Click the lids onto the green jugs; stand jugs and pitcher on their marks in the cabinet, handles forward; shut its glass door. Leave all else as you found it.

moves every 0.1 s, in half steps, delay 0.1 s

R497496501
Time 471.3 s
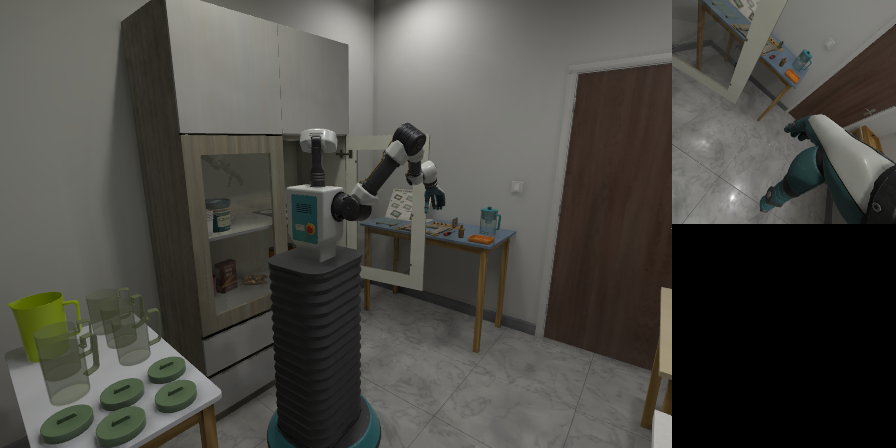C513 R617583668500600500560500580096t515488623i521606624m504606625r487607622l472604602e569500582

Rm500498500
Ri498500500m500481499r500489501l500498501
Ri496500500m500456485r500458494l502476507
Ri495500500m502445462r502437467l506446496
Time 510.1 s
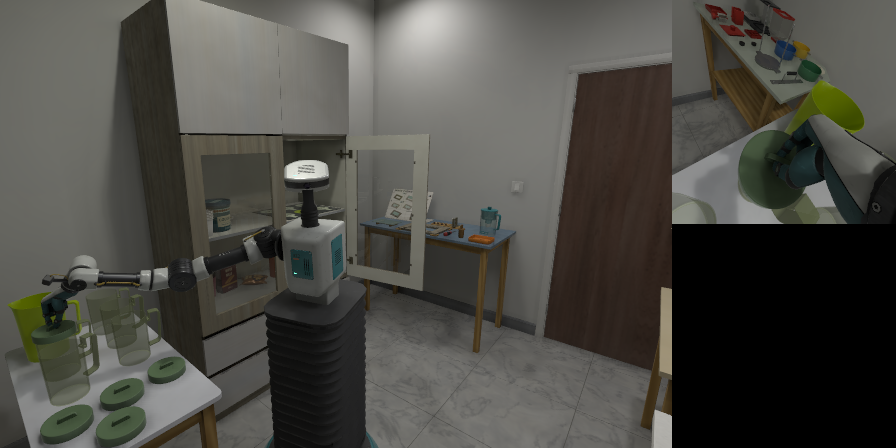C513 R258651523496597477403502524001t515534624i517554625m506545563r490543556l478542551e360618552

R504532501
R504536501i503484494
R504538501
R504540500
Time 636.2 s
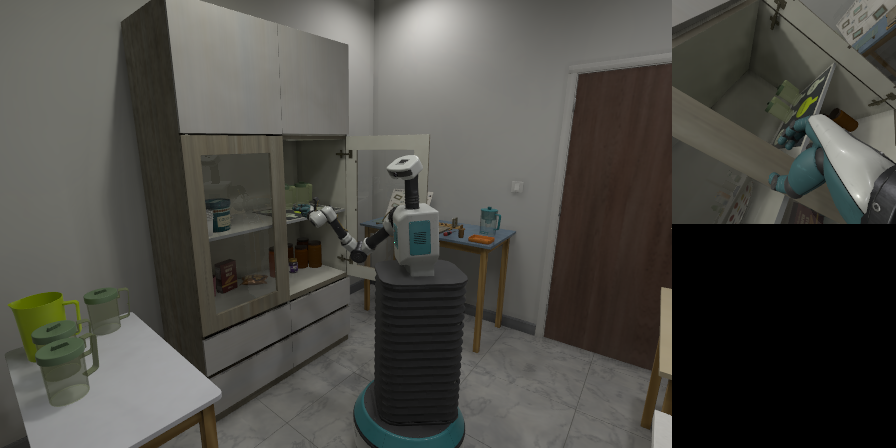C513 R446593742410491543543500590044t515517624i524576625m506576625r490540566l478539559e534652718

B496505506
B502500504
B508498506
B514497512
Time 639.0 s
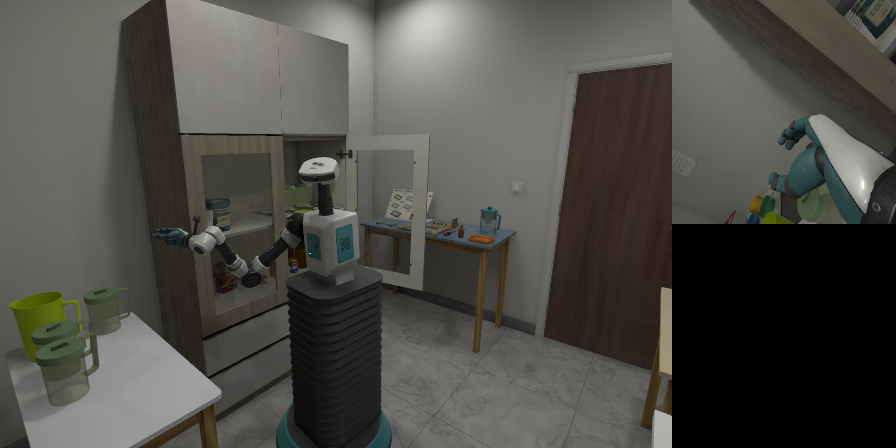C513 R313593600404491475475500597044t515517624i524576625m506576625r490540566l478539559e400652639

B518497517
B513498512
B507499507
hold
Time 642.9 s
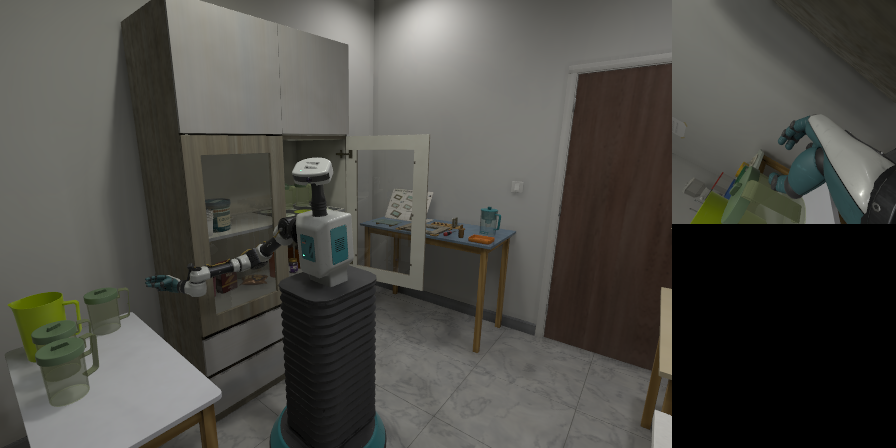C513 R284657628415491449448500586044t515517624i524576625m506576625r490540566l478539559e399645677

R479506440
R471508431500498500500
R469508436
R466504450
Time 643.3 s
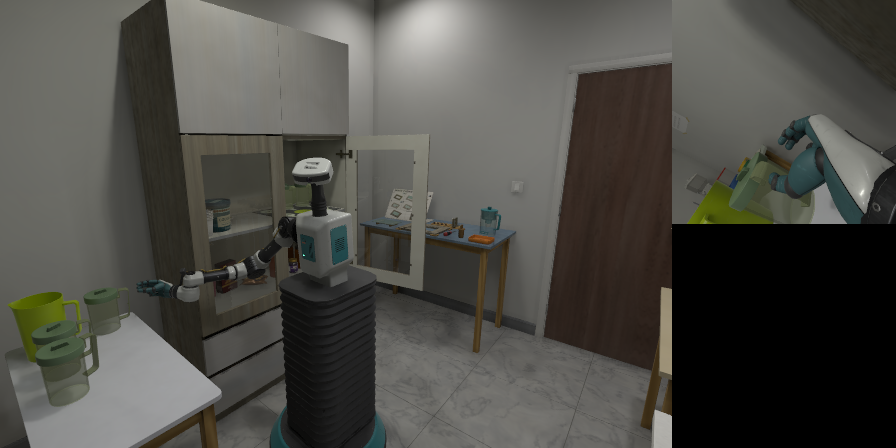C513 R279659615415491448448500585044t515517624i524576625m506576625r490540566l478539559e398652665

R461498463
R458498471
R463498475
R473498481
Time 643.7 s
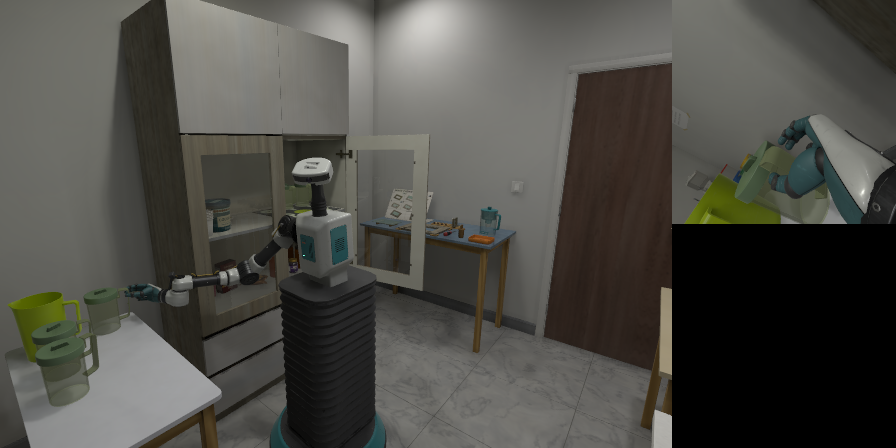C513 R270660608415491448447500585044t515517624i524576625m506576625r490540566l478539559e394654650

R487496489
hold
R504494501
Rt500505500i500496500m500495500
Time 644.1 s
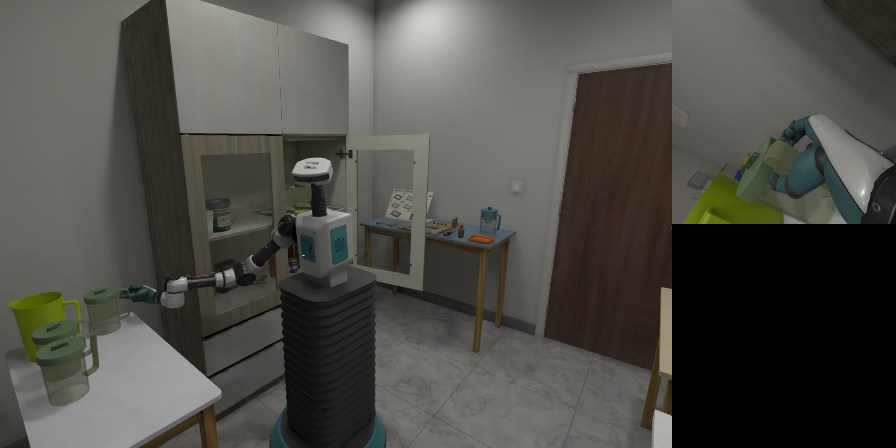C513 R267660606415491448448500585044t515517624i524576625m506576625r490540566l478539559e392653644

hold
Rt500505500i500496500m500495500
Rt500504500i500496500m500495500
Rt500503500i500496500m500495500
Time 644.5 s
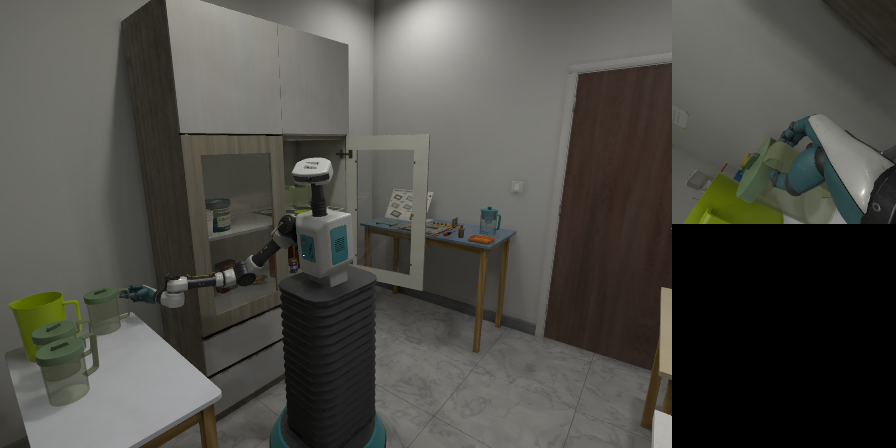C513 R267660606415491448448500585034t515522624i524572625m506571625r490540566l478539559e392653644

Rt500503500i500496500m500495500
Rt500503500i500496500m500495500
Rt500504500i500496500m500495500
Rt500504500i500496500m500495500
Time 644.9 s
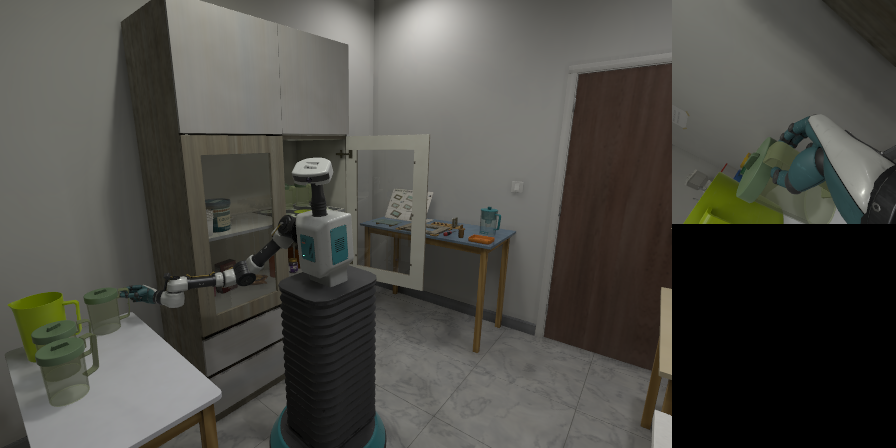C513 R267660606415491448448500585025t515526624i524567625m506564625r490540566l478539559e392653644

Rt500504500i500496500m500495500
Rt500504500i500496500m500495500
Rt500504500i500496500m500495500
Rt500499500i500496500m500500499
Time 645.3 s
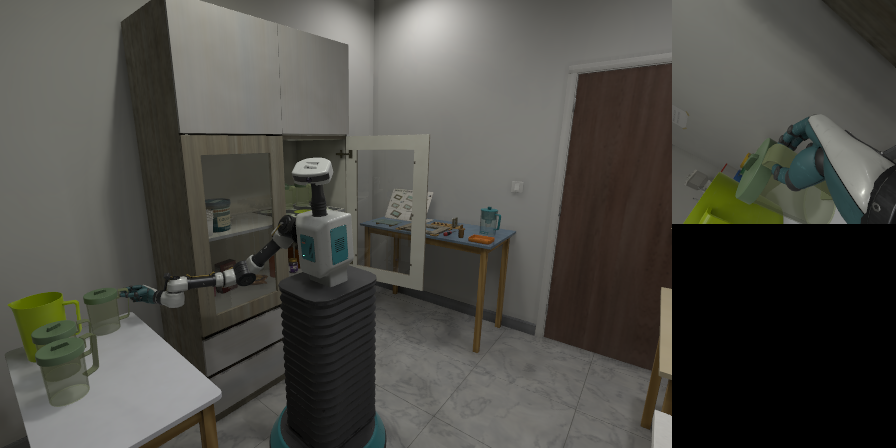C513 R267660606415491448448500585016t515530624i524562625m506560626r490540566l478539559e392653644

Ri500496500m500500499
Ri500496500
Ri500496500
Ri500496500
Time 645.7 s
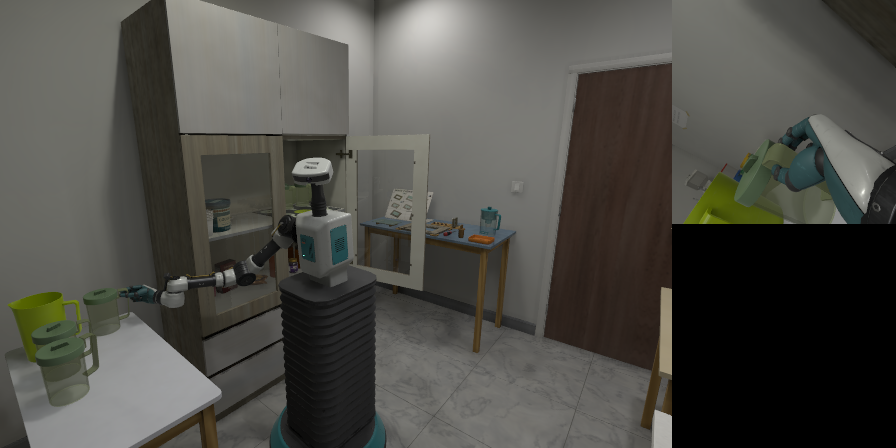C513 R267660606415491448448500585014t515529624i524557625m506559625r490540566l478539559e392653644

Ri500495500
Rt500501500
Rt501508499i499498499m500497499
Rt501515496i498496497m499494497r500500497l501500498
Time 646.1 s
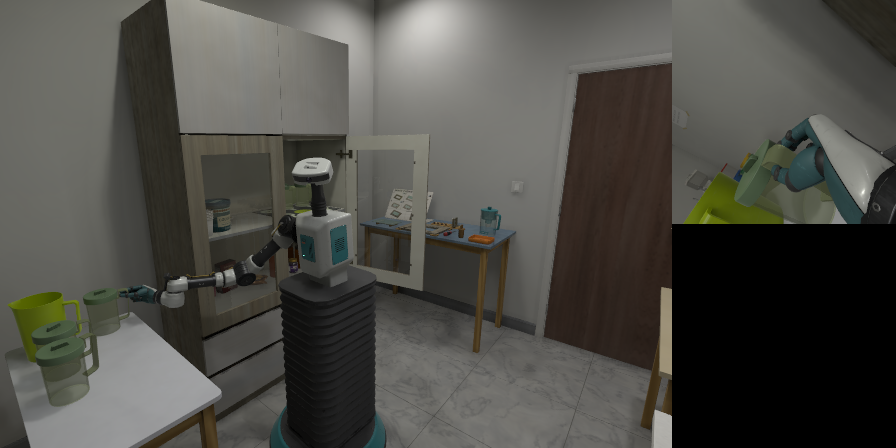C513 R267660606415491448448500585013t515529624i524553626m506559625r490540566l478539559e392653644

Rt501518495i498494497m499492497
Rt501514495i498493497m499491496r500500497l501501497
Rt501510497i498492497m500493497r500500497
Rt500508498i498490496l501500498
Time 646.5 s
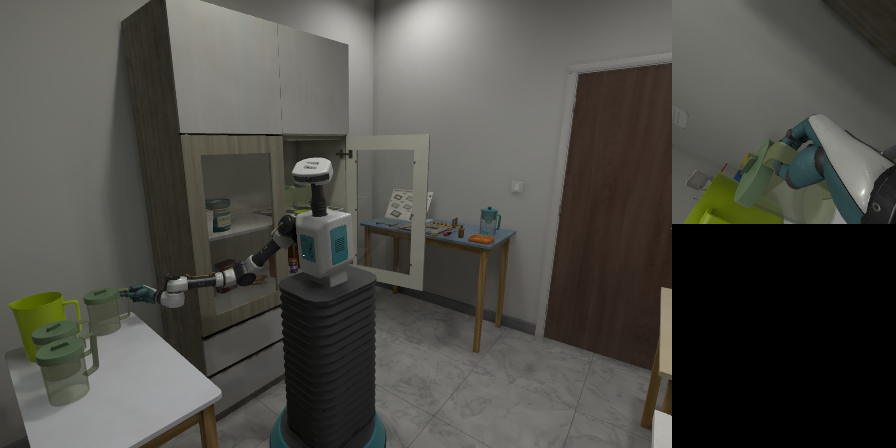C513 R267660606415491448448500585000t516538622i523554625m506551622r490540563l479540557e392653644

Rt500507498r500500497l500500498
hold
Rr500501497l500500498
hold
R504496501i498491497r500501498l500501498
hold
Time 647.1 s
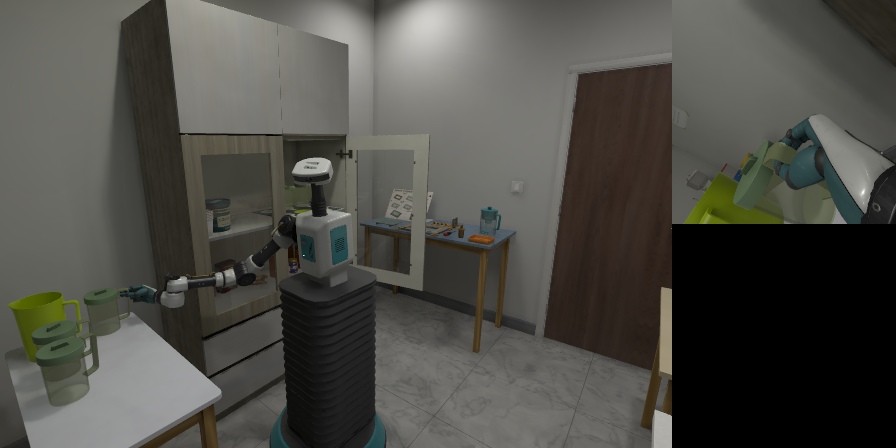C513 R267660606415491448448500585000t516537622i523553625m506551622r490541558l479540553e392652644

hold
R504496501t499507498i498490496r499501499l500501499
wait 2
R502472501r500502499
R504446501
R509414506
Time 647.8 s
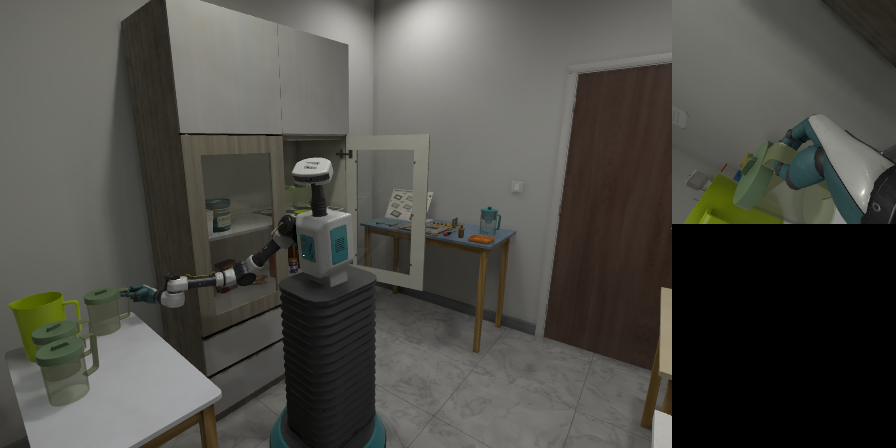C513 R267659606415491448448501585000t514537622i523553625m506551622r490542556l478542551e391652645

R517396507
R528384507499502502500
R541388505500506500500t504507499
R558394501500512500500
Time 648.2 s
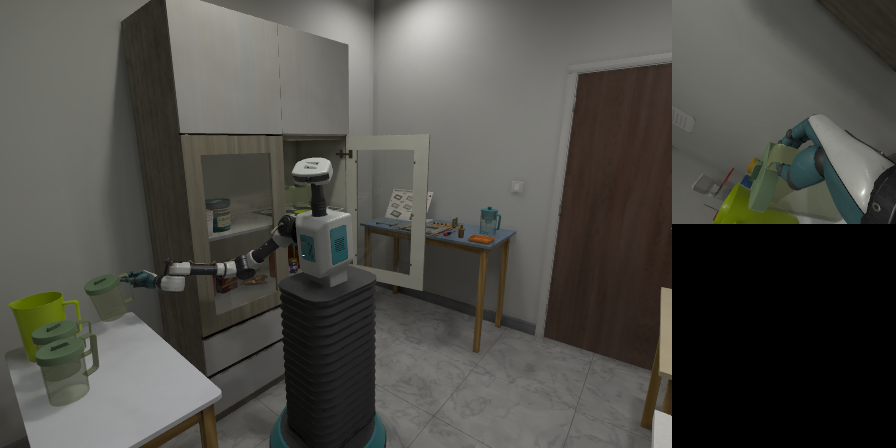C513 R270641607415491449448500586000t512538622i523553625m506551622r490543556l478542551e390648655

R572402498502518501500
R579408495499522502500
R582412494499524502500
R584412494499526502500
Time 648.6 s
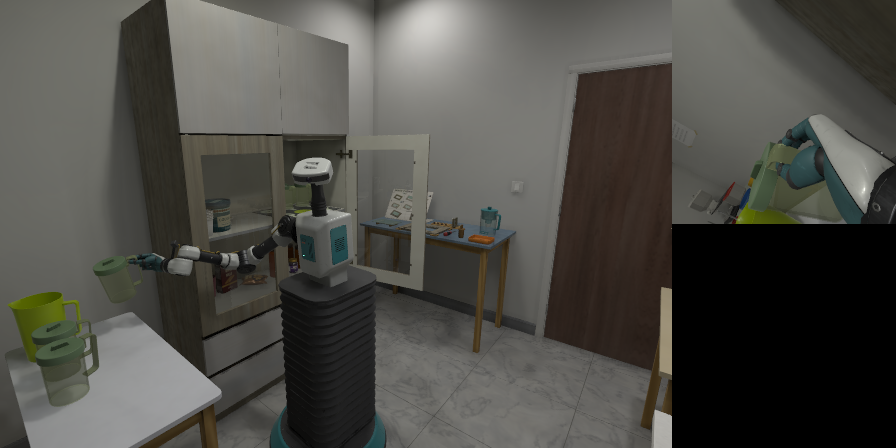C513 R283621608409492458458500591000t513538622i523553625m506551622r490543556l478542551e389644661

R584412494499526502500
R582412494499524504500
R584412494499524504500
R584410494499526502500t505506499i498490496
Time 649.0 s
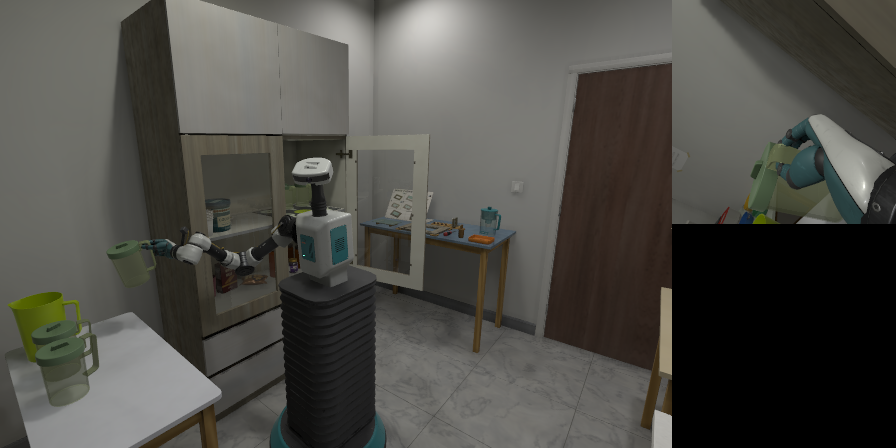C513 R299604607404492474474500597000t513538622i523553625m506551622r490543556l478542551e388645655

R582412494499526502500
R584412494499526504500
R582412494499526504500
R580414493499526502500
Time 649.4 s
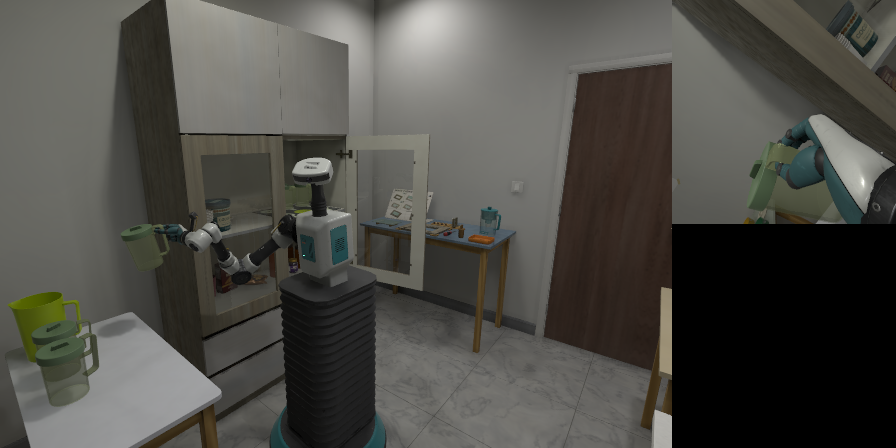C513 R316587607401492491491500600000t514538622i524553625m506551622r490543556l478542551e388649637

R576420493499524502500
R562436496499518502500
R543454500501514503500
R521476502
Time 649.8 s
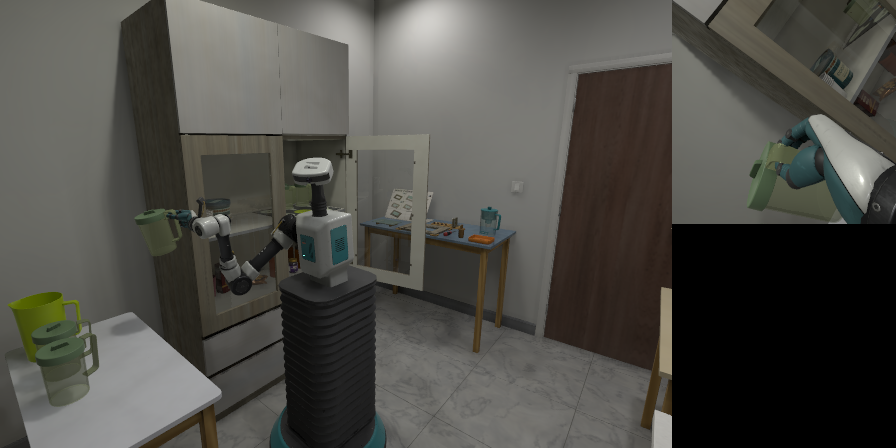C513 R330572606400492506506500600000t514538622i524553625m506551622r490543556l478542551e394649609

hold
hold
Ri497489495
R505496498499500502500
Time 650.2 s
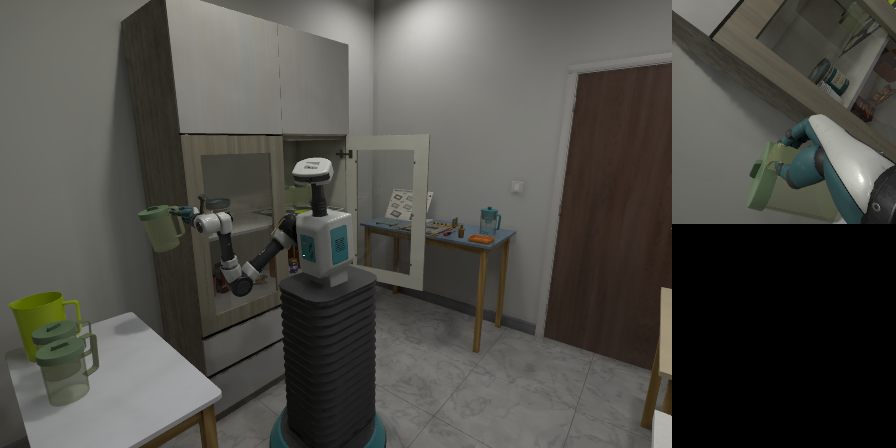C513 R333570606401492509509499600000t514538622i524553625m506551622r490543556l478542551e396648604

hold
B499501500
B495503498
B489507496
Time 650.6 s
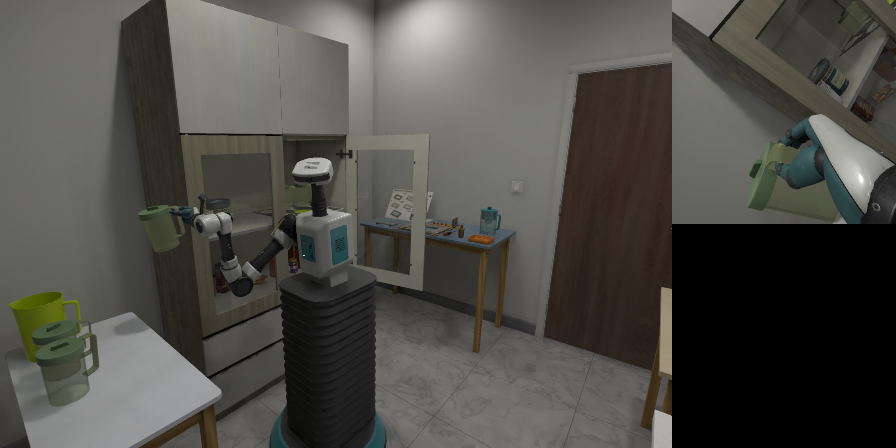C513 R333570606401492509509500600000t514538622i524552624m506551622r490543556l478542551e396649604

B482510494
B476514492
B471518490
B466521488
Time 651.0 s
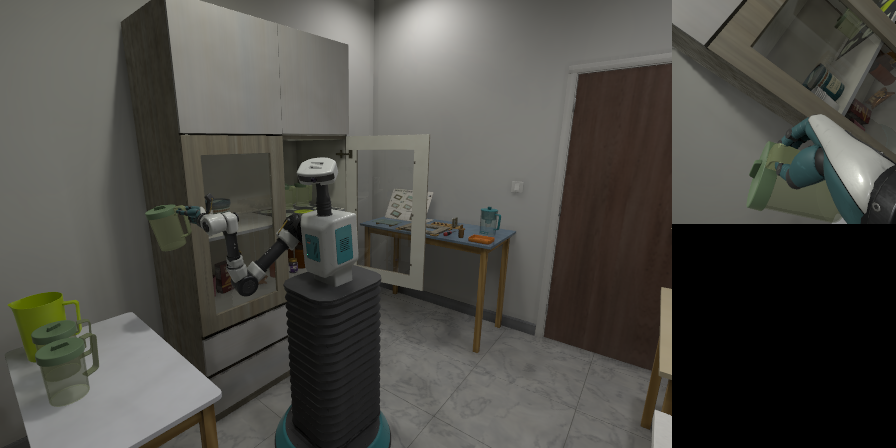C513 R340570610401492511511500599000t514538622i524552624m506551622r490543556l478542551e404649607

B461524486
Rt505506498i497490496 B456527484
B453529483
B449531482
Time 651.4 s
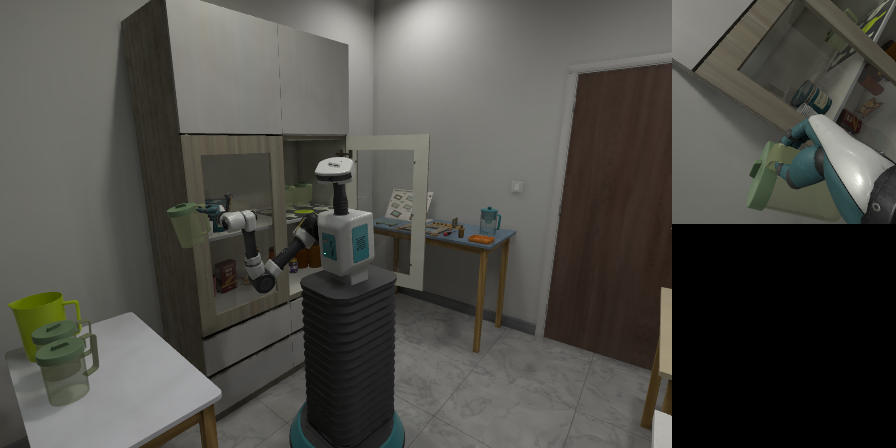C513 R359570620401492515515500599000t514538622i523552624m506551622r490543556l478542551e422649614

B445534481
B442536480
B440537479
B438539478
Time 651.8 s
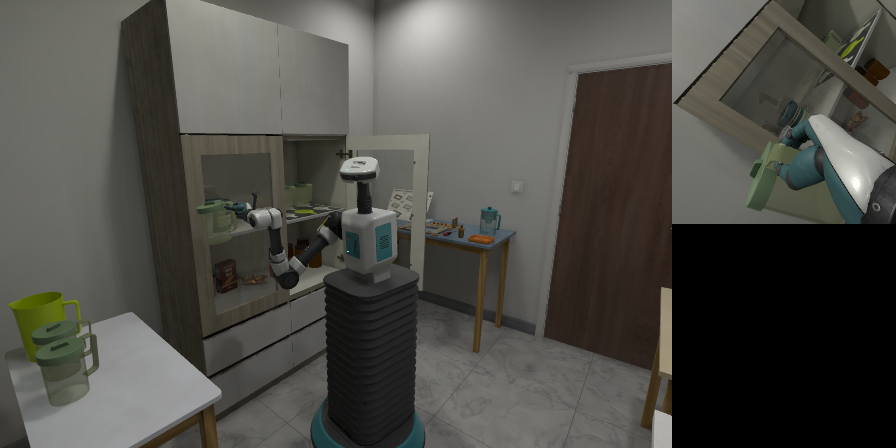C513 R386569633402491520520500598000t515537622i523552624m506550621r490543556l478542551e448649623

B436540477
B437540477
B436540477
B437539478
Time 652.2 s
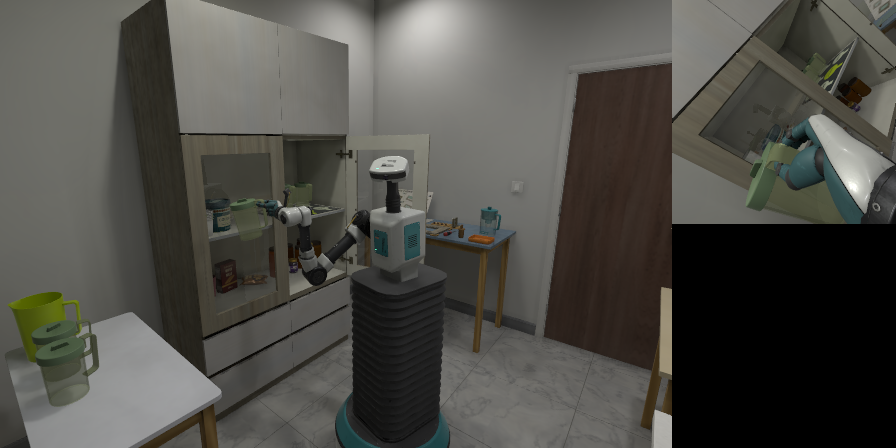C513 R418570646404492527527500596000t515537622i523552624m506550621r490543556l478542551e480649632

Rt502507499 B438538478
B439538478
B441537479
B444535480
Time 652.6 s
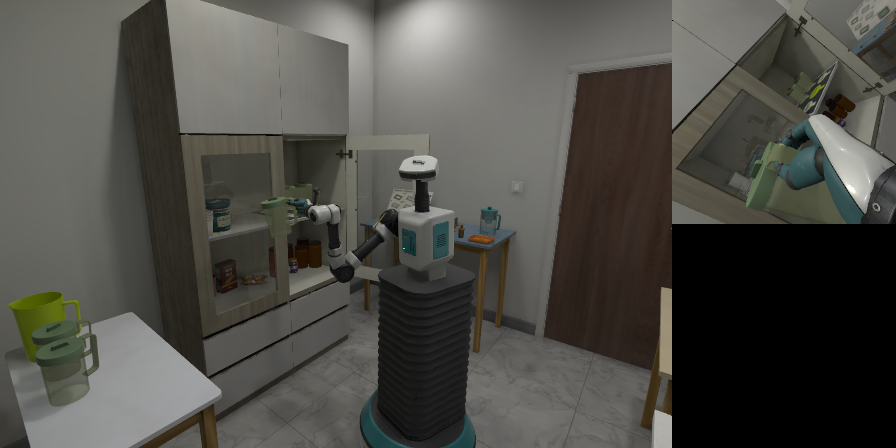C513 R451570657406492533533500594000t515537622i523552624m506550621r490543556l478542551e512649639

B446533481
B451531483
B454528484
B459526485
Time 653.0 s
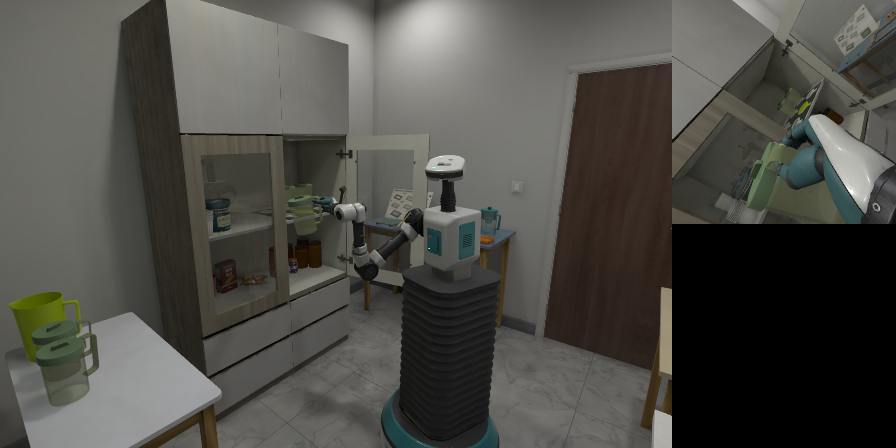C513 R480569664408491538538500592000t515537622i523552624m506550621r490543556l478542551e540649644

B464522487
B469519489
B474515491
B480512493
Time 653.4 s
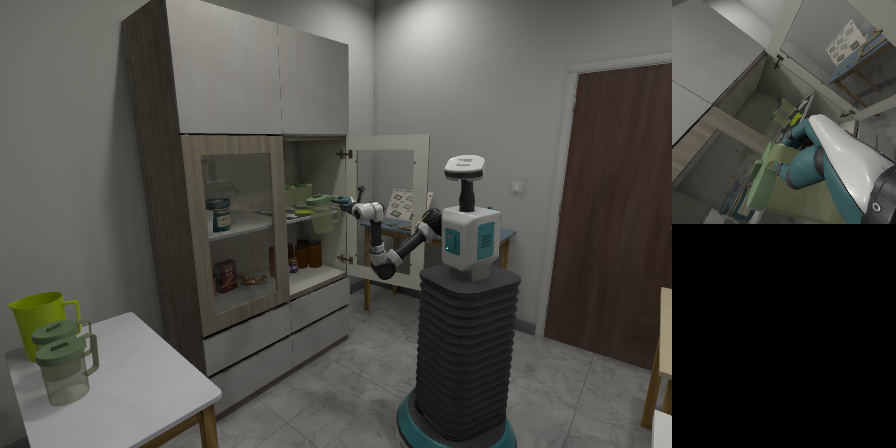C513 R501569668409491541542500591000t515537622i523552624m506550621r490543556l478542551e559649646

B486509495
B492505497
B498501499
B503495497
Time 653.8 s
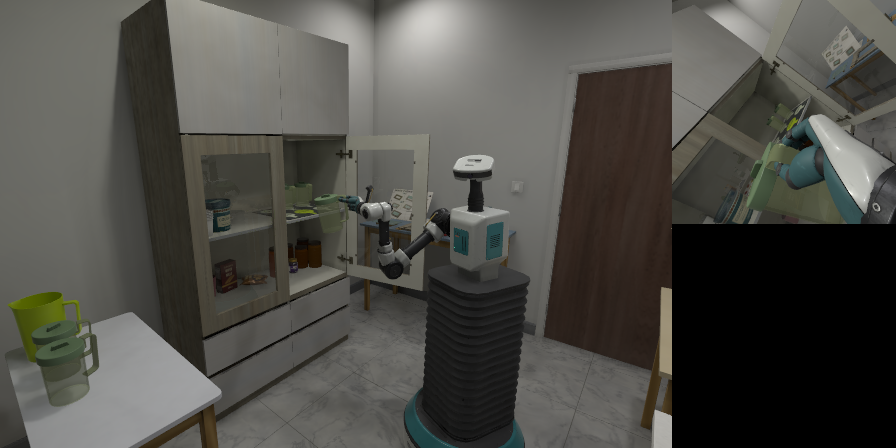C513 R509569670410491543543500590000t515537622i523552624m506550621r490543556l478542551e567649646

B507487493
B511479488
B516471483
B519465479
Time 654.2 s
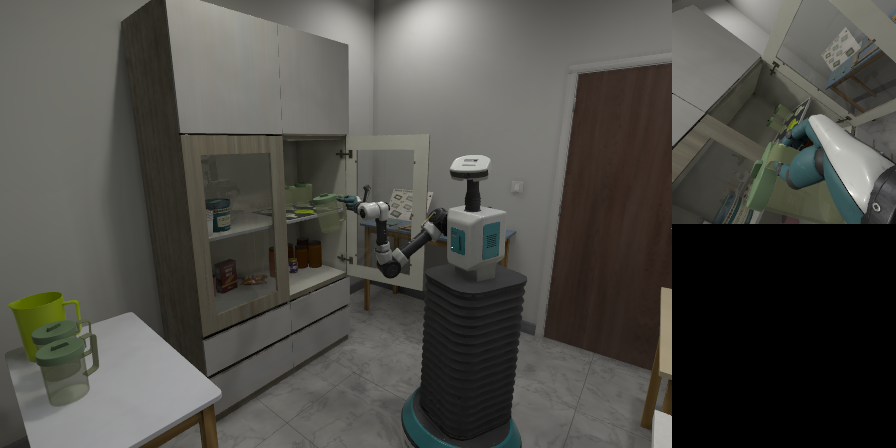C513 R506569675411491545545500589000t515537622i523552624m506550621r490543556l478542551e563649652

B523458475
B526452472
B528447469
B530443467
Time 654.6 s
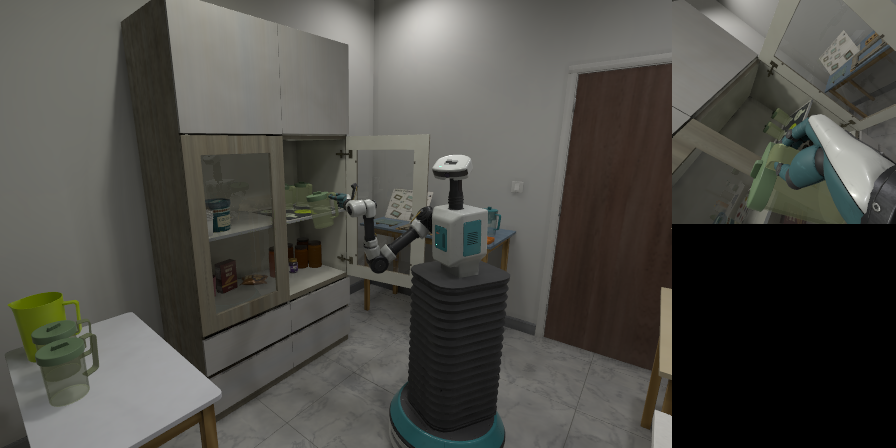C513 R495569698414491551551500586000t515537622i523552624m506550621r490543556l478542551e551649670

B531440465
B533437463
Rt502506499 B533436462
B534436462
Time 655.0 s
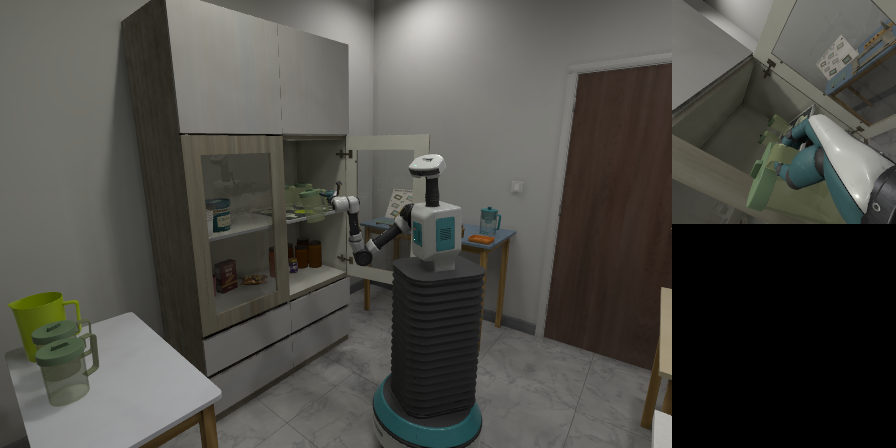C513 R481570732420492559560500580000t515537622i523552624m506550621r490543556l478542551e535648698

B534436462
B533436463
B531440465
B530443467
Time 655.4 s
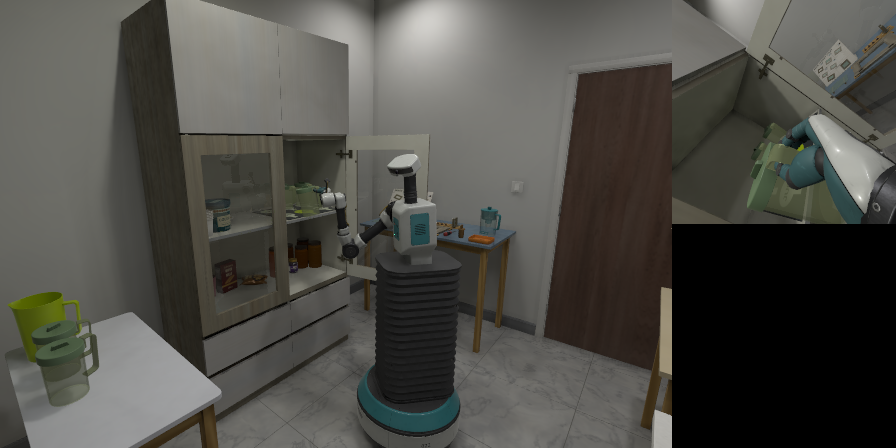C513 R471570770427492568568500573000t514537622i523552624m506550621r490543556l478542551e521649730

B528447469
B525452472
B522459475
B519465479
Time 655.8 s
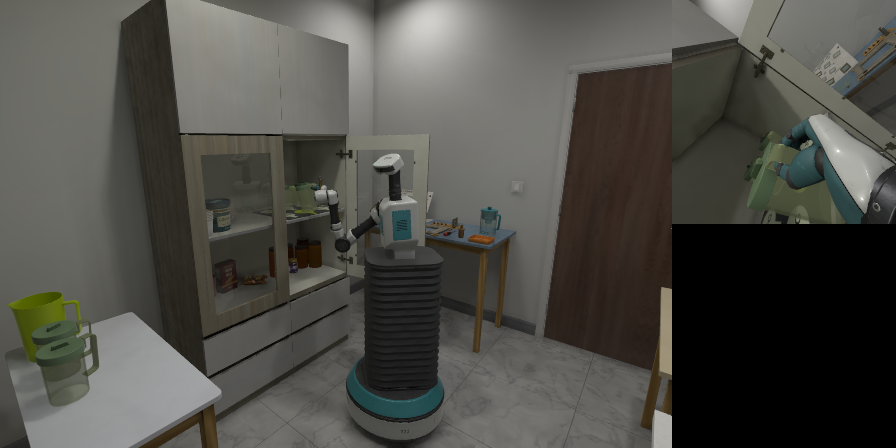C513 R466570802433492574574500567000t514537622i523552624m506550621r490543556l478542551e512649757

B515472484
B512479488
B508488492
B503495496
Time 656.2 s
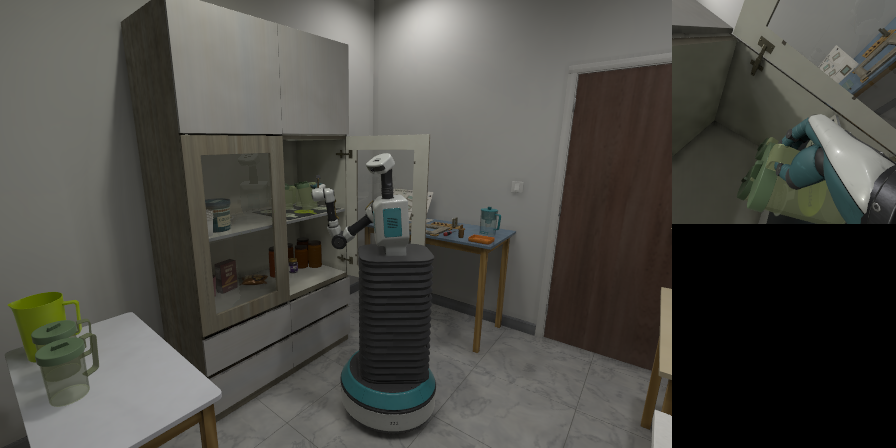C513 R465570821437492577578500563000t514537622i523552624m506550621r490543556l478542551e508649772

hold
hold
hold
hold
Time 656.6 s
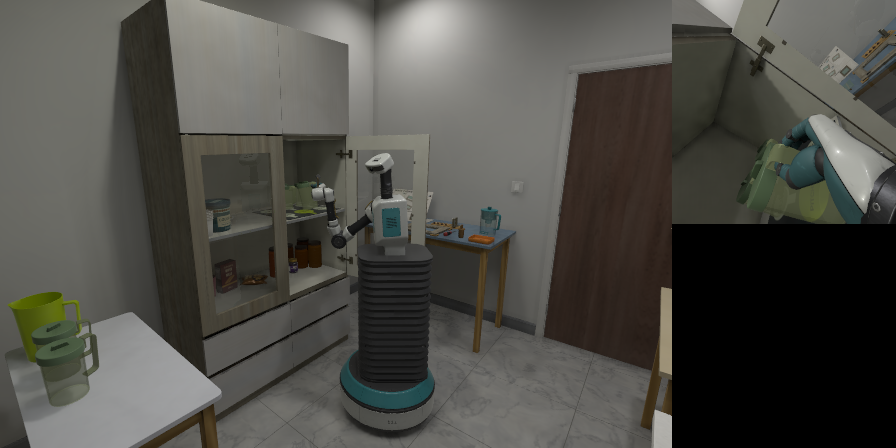C513 R465569821438491578578500562000t514537622i523552624m506550621r490543556l478542551e507649774

hold
hold
hold
hold
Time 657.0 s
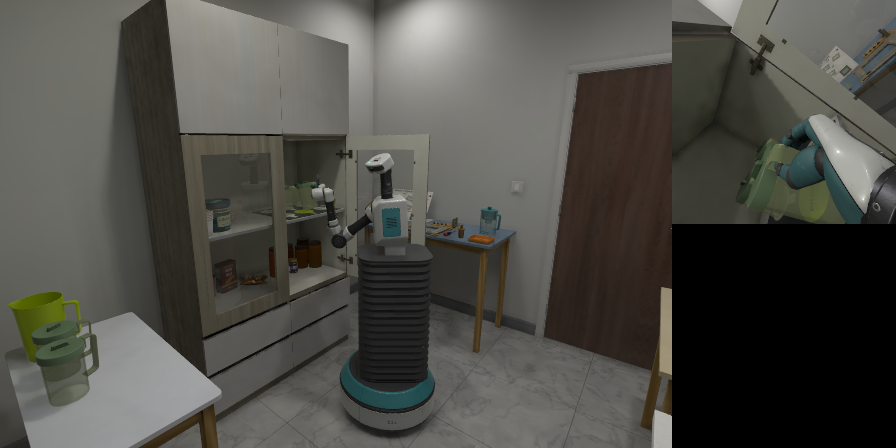C513 R465570823438492578578500562000t514537622i523552624m506550621r490543556l478542551e508649775

R482496508501496503500
R458500520500492504500
R432502536498486506500
R416504544497482507500
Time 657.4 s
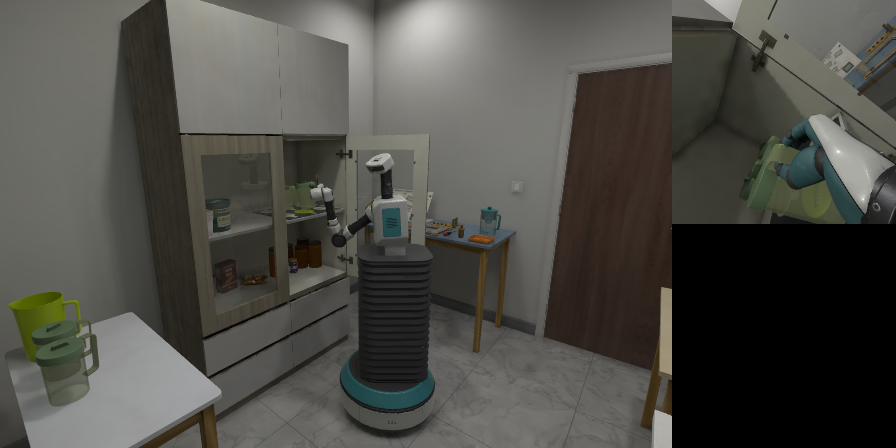C513 R461570824436491576577501564000t514537622i523552624m506550621r490543556l478542551e508647779

R407502550498480510500
R404504548498480510500
R400502547496480509500
R400502542497484507500
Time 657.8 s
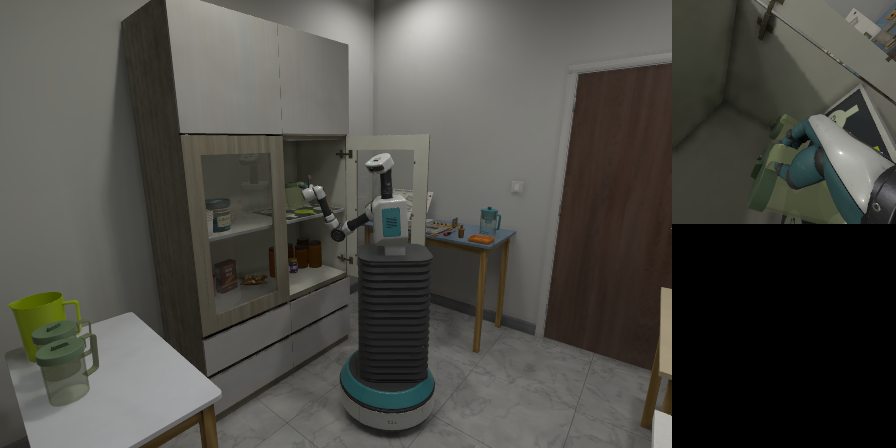C513 R441571835428488568568506573000t514537622i523552624m506550621r490543556l478542551e507640790

R397500537500490504500
R395500532501494503500t501506499
R398500531
R403500533
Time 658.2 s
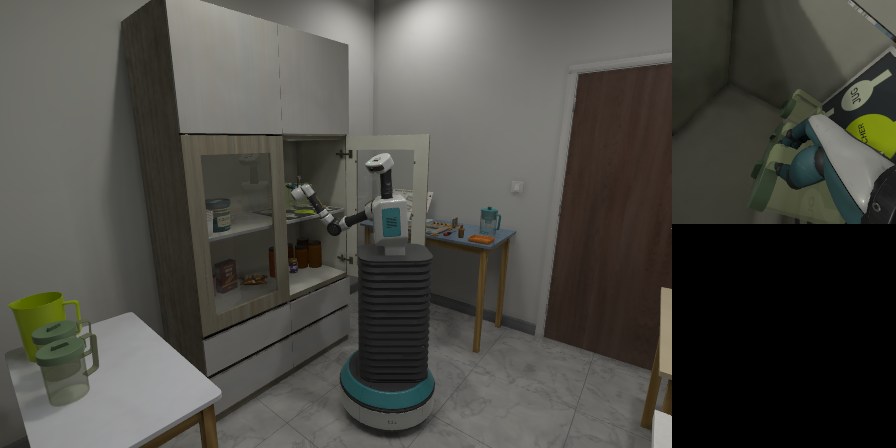C513 R419573843423486563562510578000t514537622i523552624m506550621r490543556l478542551e501631790

R420500533500498500500
R437500533
R447500535
R457502528
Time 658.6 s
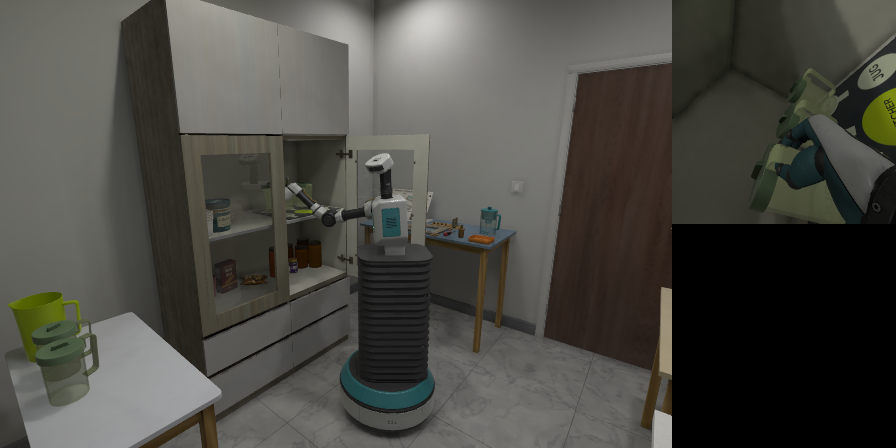C513 R402574851423486562561510578000t513537623i523552624m506550621r490543556l478542551e493615786

R467506519
R482514508
R496522499
R509526493
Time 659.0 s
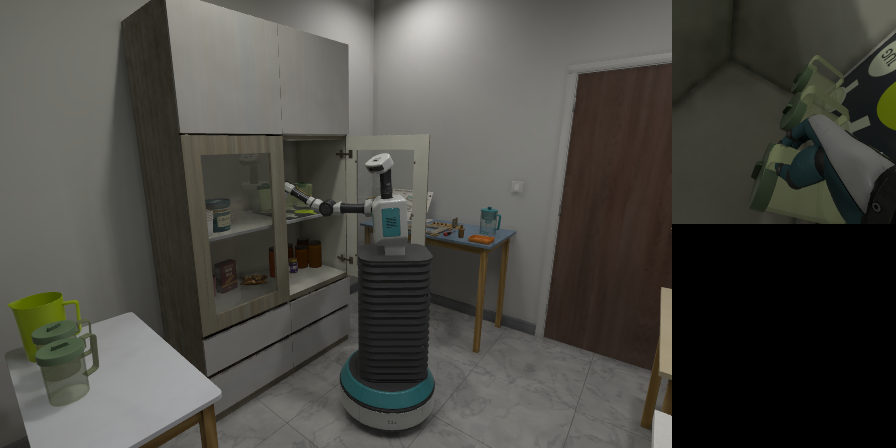C513 R394576857423486562561510579000t513537623i523552624m506550621r490543556l478542551e490600785

R518522488
R523520485
R521518485
R514510491
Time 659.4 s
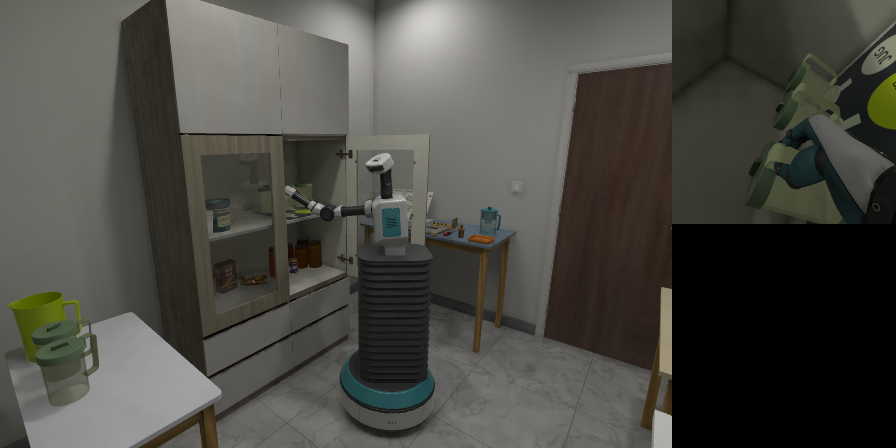C513 R396582855423486562561510579000t515537623i523552624m506550621r490543556l478542551e492610786

R507502494
R503498497
hold
Rt501506499i499492497
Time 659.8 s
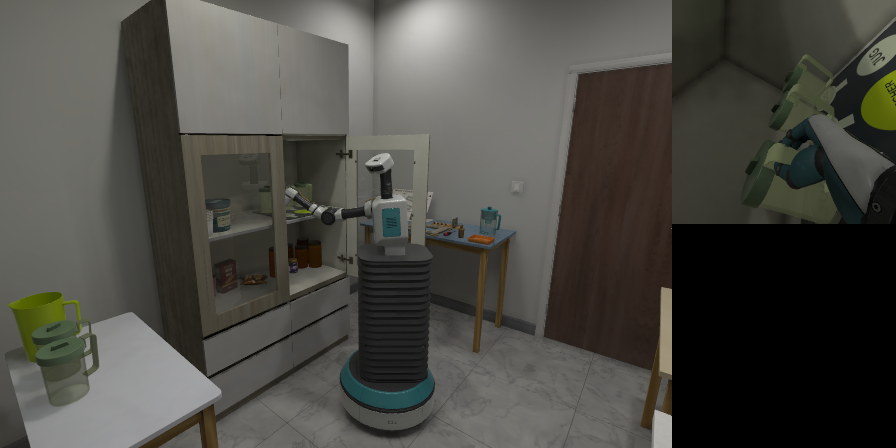C513 R398584854422486562561510579000t514536623i523552624m506550621r490543556l478542551e493614786

Rt500502499i500497499
Rt500499500i500501500m500501500
Rt500497500i500503500m500503500
Rt500495500i500504499m500505500
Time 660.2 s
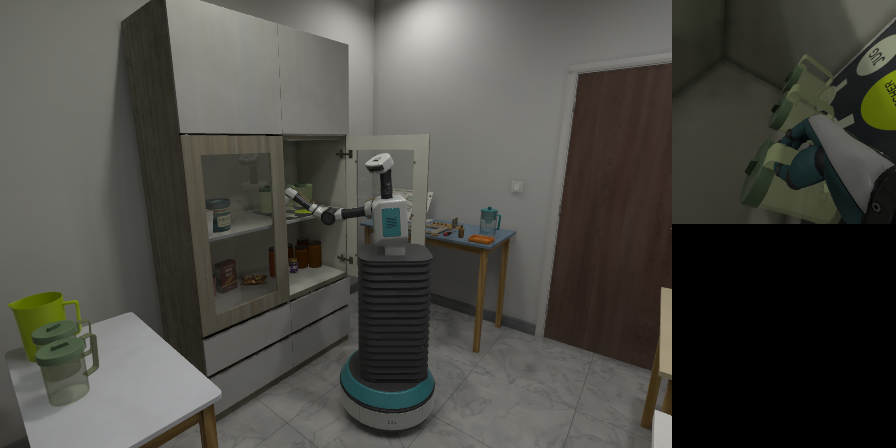C513 R398584854423486562561510579002t515535623i524553624m506551621r490543556l478542551e493614786

Rt500482501i500518500m500519502r500500503l500499503
Rt500479501i500520501m500519503r500498506
Ri500514501m500515503r500496505l501497504
Rt500498501i500505501m500507502r500498505l501499504
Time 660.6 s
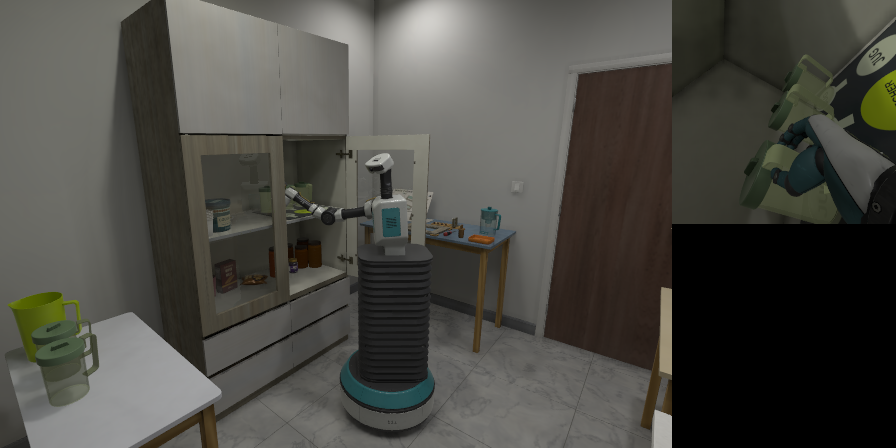C513 R398584854423486562561510579033t515520624i524569625m506567623r490543559l478541554e493614786

Rt500504501r500501503l501499504
R506496496t500503500i500503500m500503500r500501503
R520494488500494500500r500500502l500500502
R537494476500488500500i500502500m500502500
